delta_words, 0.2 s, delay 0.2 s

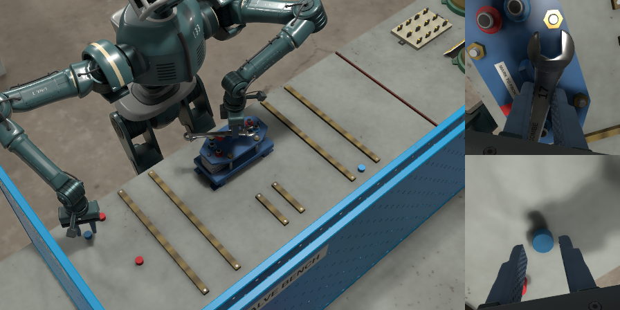R -451 1511 865, 0 100 0, -97 0 -23, 35. L 3 1377 1145, 0 100 0, 9 0 -100, 20. Base. Camera 2364, 0 80 61, 100 0 0

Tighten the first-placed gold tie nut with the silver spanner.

R right 0 L up 1 tipaway 0 close 20 B435501500
